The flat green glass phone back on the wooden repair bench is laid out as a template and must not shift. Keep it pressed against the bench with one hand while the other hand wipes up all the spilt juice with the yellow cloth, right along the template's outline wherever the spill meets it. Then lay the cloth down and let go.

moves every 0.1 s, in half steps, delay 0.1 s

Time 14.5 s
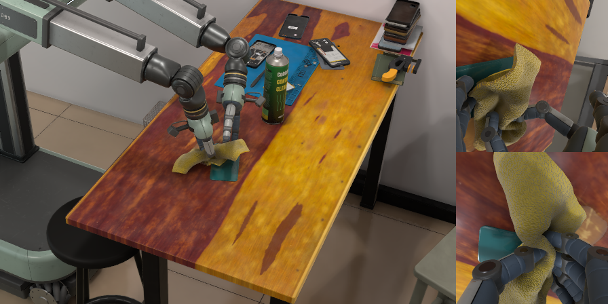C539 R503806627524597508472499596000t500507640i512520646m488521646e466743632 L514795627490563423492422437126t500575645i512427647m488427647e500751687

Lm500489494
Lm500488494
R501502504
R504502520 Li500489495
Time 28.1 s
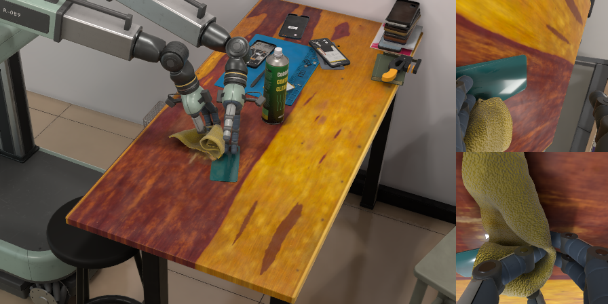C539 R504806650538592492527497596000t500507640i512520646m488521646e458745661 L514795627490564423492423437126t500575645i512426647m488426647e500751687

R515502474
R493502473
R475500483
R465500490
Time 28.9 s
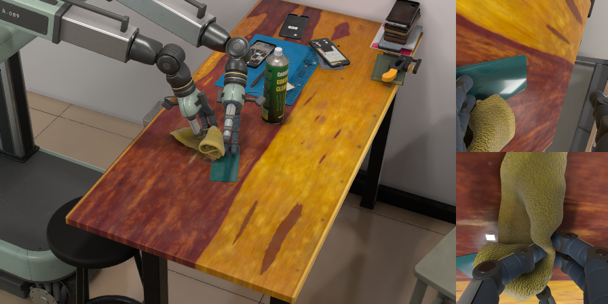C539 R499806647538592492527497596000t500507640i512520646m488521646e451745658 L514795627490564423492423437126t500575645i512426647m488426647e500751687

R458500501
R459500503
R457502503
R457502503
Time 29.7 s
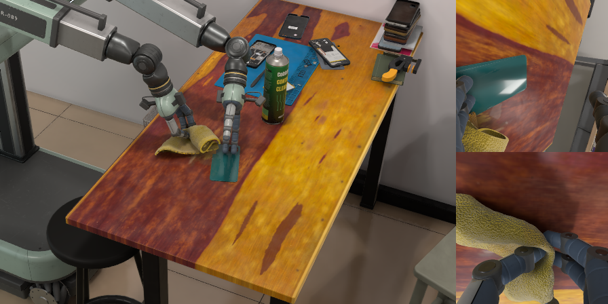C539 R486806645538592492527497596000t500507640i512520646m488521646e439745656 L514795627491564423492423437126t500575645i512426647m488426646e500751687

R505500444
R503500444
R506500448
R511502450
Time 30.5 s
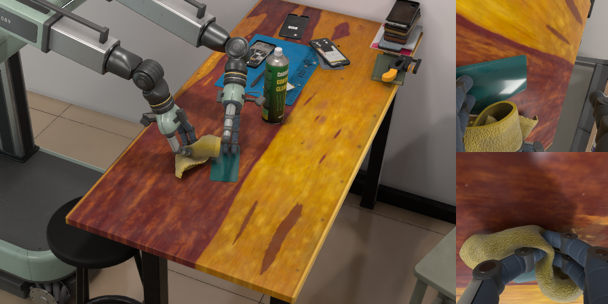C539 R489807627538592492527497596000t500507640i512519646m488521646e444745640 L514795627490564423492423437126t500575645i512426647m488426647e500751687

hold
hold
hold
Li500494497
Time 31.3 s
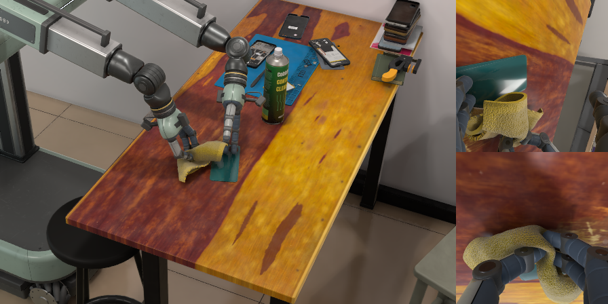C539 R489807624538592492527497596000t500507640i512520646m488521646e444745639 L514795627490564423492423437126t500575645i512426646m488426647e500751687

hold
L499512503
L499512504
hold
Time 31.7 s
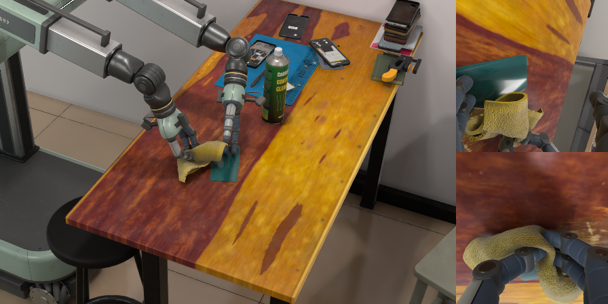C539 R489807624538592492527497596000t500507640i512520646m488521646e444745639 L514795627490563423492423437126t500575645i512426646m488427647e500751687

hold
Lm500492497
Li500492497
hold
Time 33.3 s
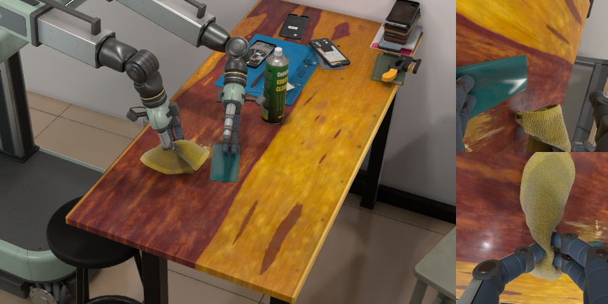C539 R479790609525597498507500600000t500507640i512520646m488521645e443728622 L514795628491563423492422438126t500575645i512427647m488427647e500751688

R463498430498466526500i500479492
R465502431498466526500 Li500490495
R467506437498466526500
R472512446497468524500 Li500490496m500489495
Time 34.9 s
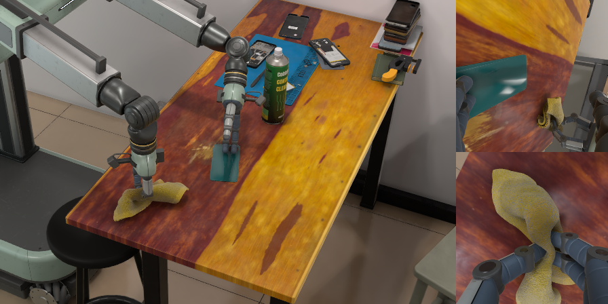C539 R465805586500600500472500596000t500507640i512520646m488521645e446740601 L514795628490563423492422437126t500575645i512426646m488426647e500751688

hold
hold
hold
hold
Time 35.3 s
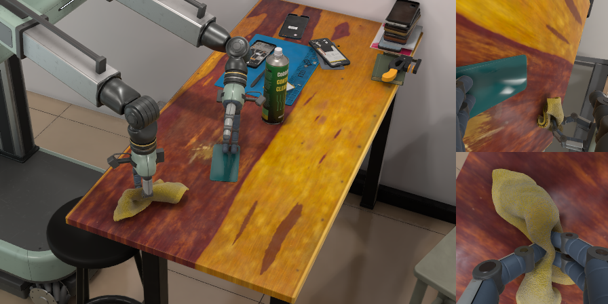C539 R465805586500600500472500596000t500507640i512520646m488521645e446740601 L514795628490563423492422437126t500575645i512426646m488426647e500751688

Li500490496
hold
hold
hold
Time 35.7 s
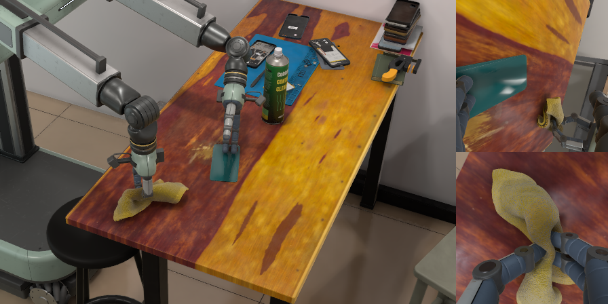C539 R465805586500600500472500596000t500507640i512520646m488521645e446740601 L514795628490563423492422437126t500575645i512426647m488426647e500751688

hold
hold
hold
L499514504
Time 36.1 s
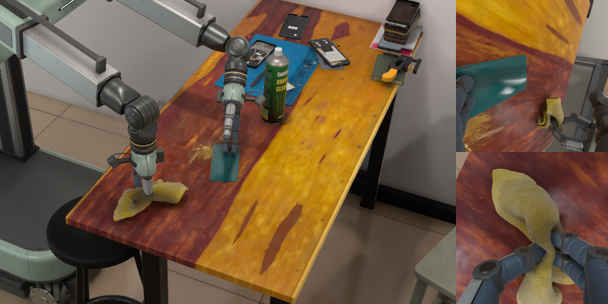C539 R465805586500600500472500596000t500507640i512520646m488521645e446740601 L514795628491563423492422437126t500575645i512426647m488426647e500751688

Li500490495
L500514506
L502514506
L502514508
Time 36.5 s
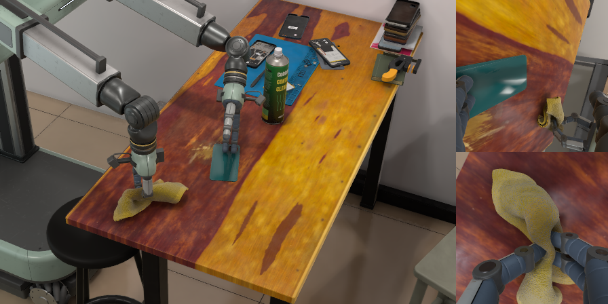C539 R465805586500600500472500596000t500507640i512520646m488521645e446740601 L514795628490563423492422437126t500575645i512426647m488426647e500751688

hold
hold
hold
L501514502
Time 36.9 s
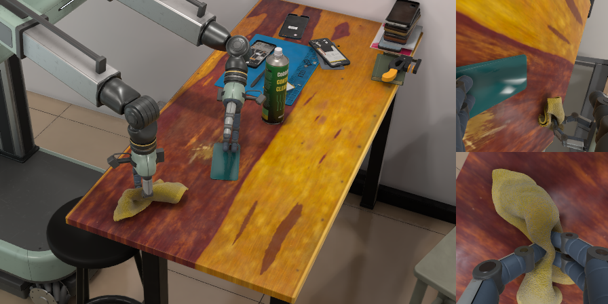C539 R465805586500600500472500596000t500507640i512520646m488521645e446740601 L515795629490563423492423437126t500575645i512426647m488426647e500751689

hold
Lm500490495
hold
hold
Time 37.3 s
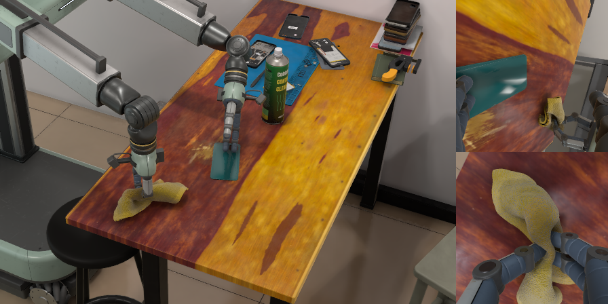C539 R465805586500600500472500596000t500507640i512520646m488521645e446740601 L515795629490563423492423437126t500575645i512426647m488426646e500751689

hold
L499514498m500490496
L499514496
L498514494
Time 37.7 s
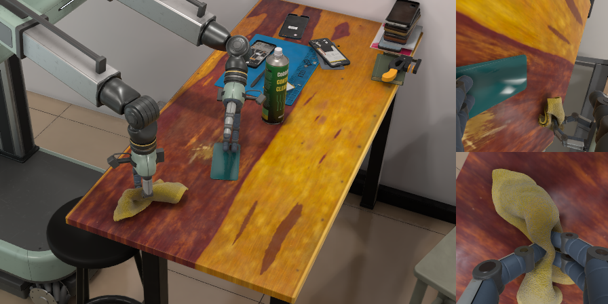C539 R465805586500600500472500596000t500507640i512520646m488521645e446740601 L515795629491563423492423437126t500575645i512425646m488425646e500751689

L498514492i500491496m500491496
Li500492496
Li500493496
Li500494497m500493497
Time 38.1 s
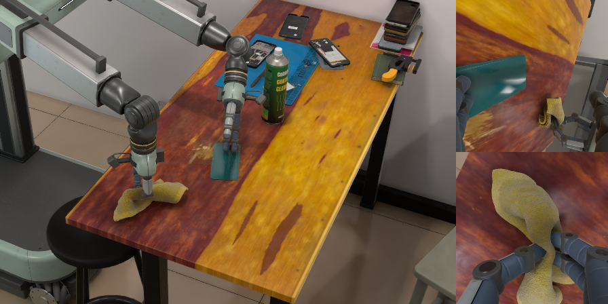C539 R465805586500600500472500596000t500507640i512520646m488521645e446740601 L514795628490564424492423437126t500575645i512424646m488424646e500751688

Lm500494497
R500500500 Li500496498
Rt500516489i500479492 Lm500495497
Rt500505495i500485495m500487496 Li500497499
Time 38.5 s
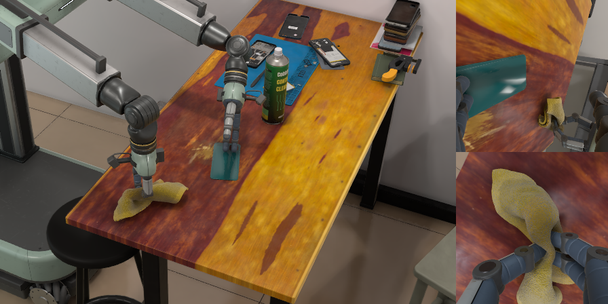C539 R465805586500600500472500596000t500507640i512520646m488521645e446740601 L514795628490564424492423436126t500575645i512424645m488424646e500751688

Rt500484503i500496499m500497500
Rt500473504i500504500m500504501 Lm500494497
Rt500467505i500507501m500506502
Rt500473503i500508501m500507501 Li500496499m500494498
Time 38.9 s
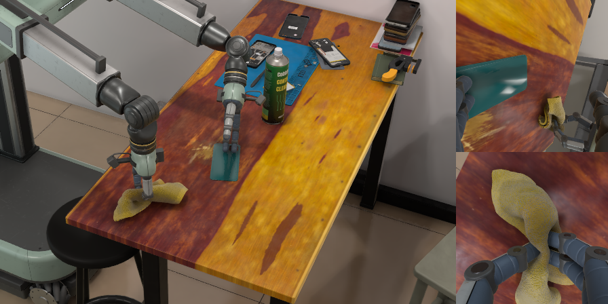C539 R465805586500600500472500596013t500490644i512520646m488520646e446740601 L514795628491564424492423437126t500575645i512425646m488425646e500751688

Rt500488501i500504500
Rt500498500i500501500m500501500
R502498499t500496500i500506500m500507500
R502486499t500484500i500518500m500518500
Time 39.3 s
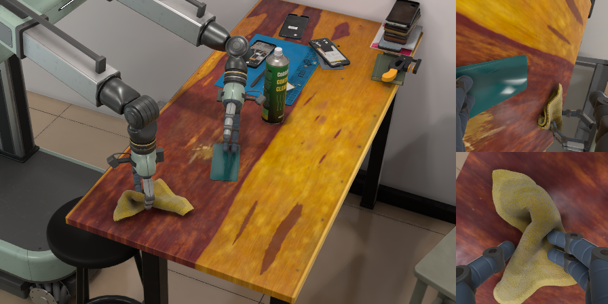C539 R465805586500600500472500596036t500472645i512525646m488525646e446740601 L514795628491564424492423437126t500575645i512426647m488426647e500751688

R502470499t500472500i500530500m500530500 L499512498m500495497
R500454500t500463500i500536500m500535500 L499510498i500496498
R501446502t500468500i500535499m500535499
R497442505i500523499m500523499 L497508499m500495498
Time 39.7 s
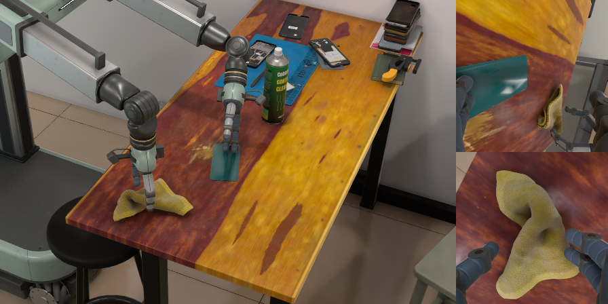C539 R465799586500600500472500596098t500441647i512557648m488557648e446734602 L514795628491564423492423437126t500575645i512427647m488426646e500751688

R494438508 L498506501
R488428514t500494499 L498504501
R481414521t500497499
R477406526
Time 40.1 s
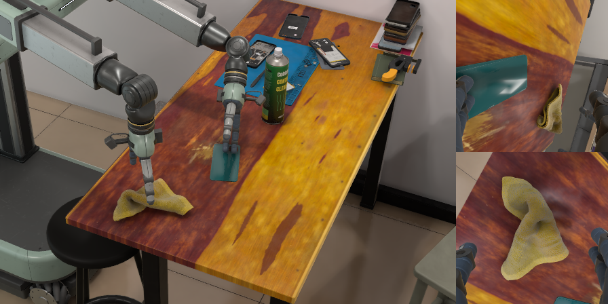C539 R464788587500600500472500596126t500425646i512574646m488574646e444724604 L514795628490563423492422437126t500575646i512426647m488425646e500751688

R476406529
R479420526 Lm500496499
R485440519
R491466511 Li500496498
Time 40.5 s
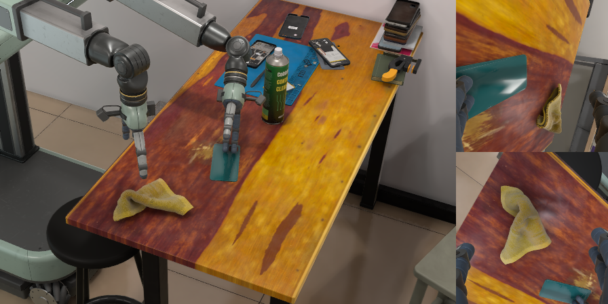C539 R460773592500600500472500596126t500425645i512574646m488574646e440712608 L514795628490563423492422438126t500575646i512425646m488425646e500751688

hold
hold
hold
L501502502
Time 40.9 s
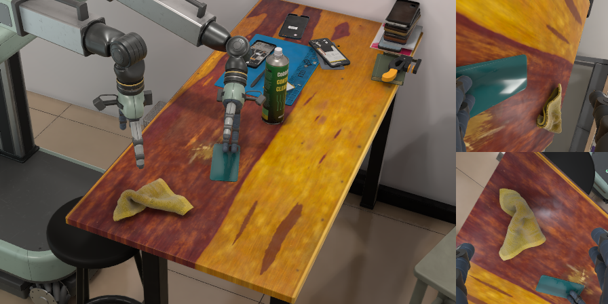C539 R459770593500600500472500596126t500425645i512574646m488574646e439711609 L514795628490563423492422438126t500575646i512425646m488426647e500751688

L501498504i500497499m500496499
L502494506
L501486508i500498499
L499472511i500501500m500498499
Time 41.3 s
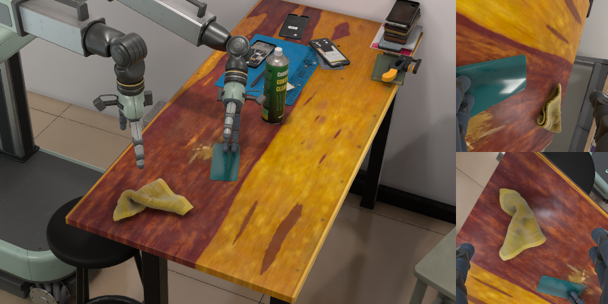C539 R459770593500600500472500596126t500425645i512574646m488574646e439711609 L515795629490563423492422438126t500575646i512423645m488423646e500751689

L496456514i500503501m500502500
L485444524m500503500
L473438534i500502501m500503500
L460432546
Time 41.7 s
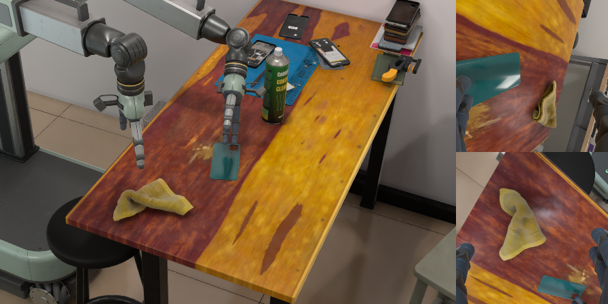C539 R459770593500600500472500596126t500425645i512574646m488574646e439711609 L513787632490562422492422438126t500575645i512425646m488425646e497744693

L453426555m500501500
L445426564
L442430567
L441442570
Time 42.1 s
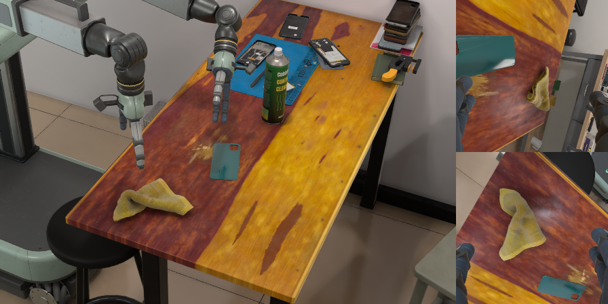C539 R459770593500600500472500596126t500425645i512574646m488574646e439711608 L505775641490562422492422438126t500575645i512426646m488426646e488733703

L443452565
L452466553
L466476538
L480486523
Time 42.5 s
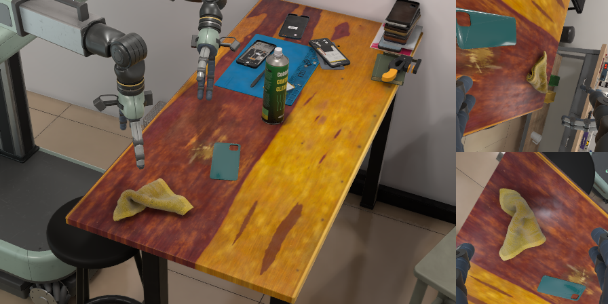C539 R459770593500600500472500596126t500425645i512574646m488574646e439711608 L496767652490562422492422438126t500575645i512426646m488426646e479727712

hold
hold
hold
L508504487
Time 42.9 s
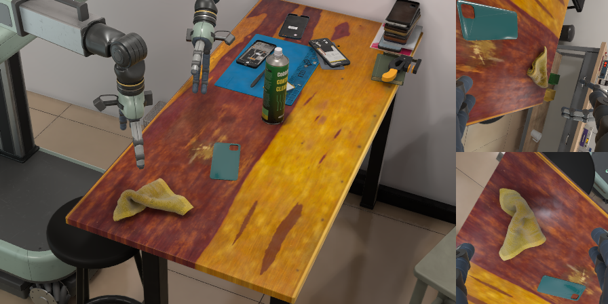C539 R459770593500600500472500596126t500425645i512574646m488574646e439711609 L494766654490562422492422438126t500575645i512426646m488426646e478726713

L519512473
L533522452
L544532435
L551544423
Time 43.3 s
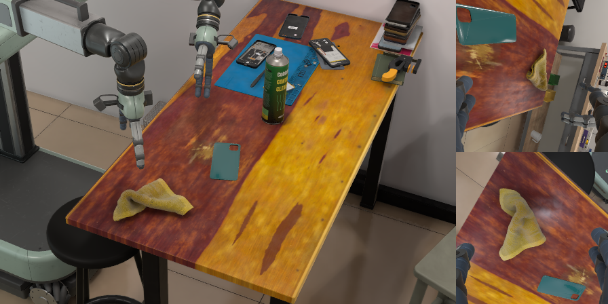C539 R459770593500600500472500596126t500425645i512574646m488574646e439711609 L498769649490562422492422438126t500575646i512426646m488426646e483729706

L556556419
L554568419499498498500
L551574425
L542570436
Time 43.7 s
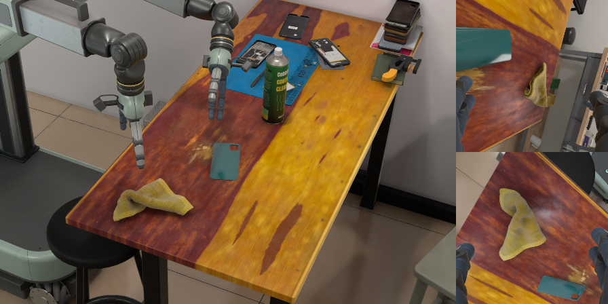C539 R459770593500600500472500596126t500425645i512574646m488574646e439711609 L507779635490562422492422438126t500575646i512426646m488426646e493739693

L534562449
L522550470
L510542486
L501532497
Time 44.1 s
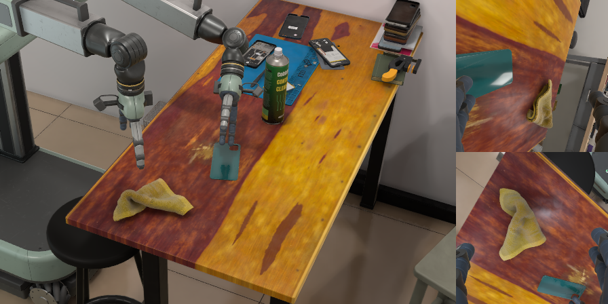C539 R459770593500600500472500596126t500425645i512574646m488574646e439711609 L513790626491562422492422438126t500575646i512426646m488426646e498748687

L498524501
L498516501
L500512500
L500510500
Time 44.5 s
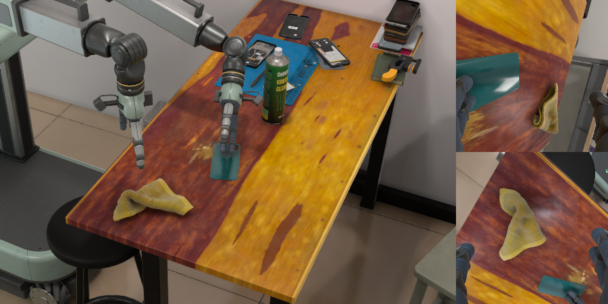C539 R459770593500600500472500596126t500425645i512574646m488574646e439711609 L513794626491562422492422438126t500575646i512426646m488426646e498751687

L500508500
hold
L499504498m500499500
L498502494m500498500
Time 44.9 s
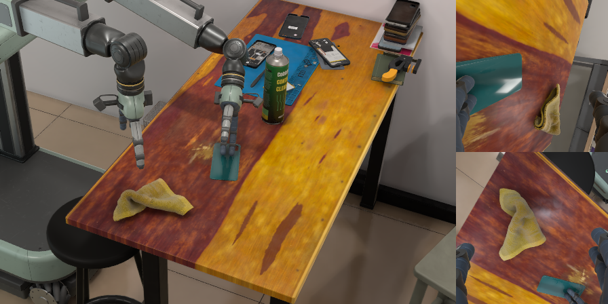C539 R459770593500600500472500596126t500425645i512574646m488574646e439711609 L513795626491562422492422438126t500575646i512428647m488428647e498752686

Li500497499
Lm500497499
L499498498i500496499m500496499
L500496500
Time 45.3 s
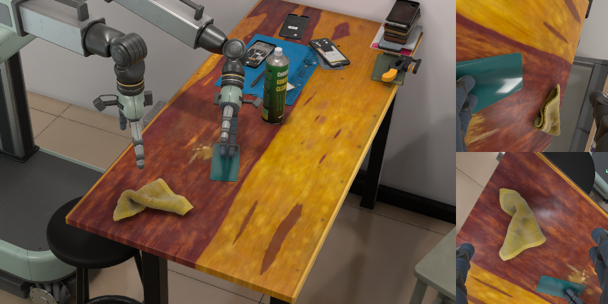C539 R459770593500600500472500596126t500425645i512574646m488574646e439711609 L513795625491563423492422438126t500575646i512428647m488428647e498751686

L500492500m500496499
L498484501
L498474501m500498499
L498460501i500501500m500501500
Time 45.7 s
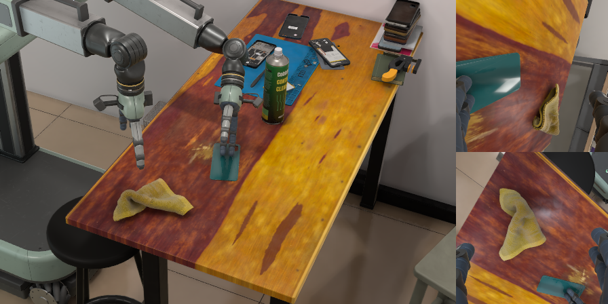C539 R459770593500600500472500596126t500425645i512574646m488574646e439711609 L513794625491562422492422438126t500575646i512424646m488424647e498750686

L500452500
L501462502
L501480502m500501500
hold
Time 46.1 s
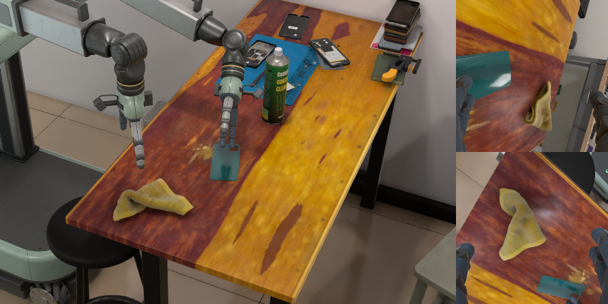C539 R459770593500600500472500596126t500425645i512574646m488574646e439711609 L513787625491562422492422438126t500575645i512426647m488426647e497745686

L500496500
hold
L499496503
L493488511
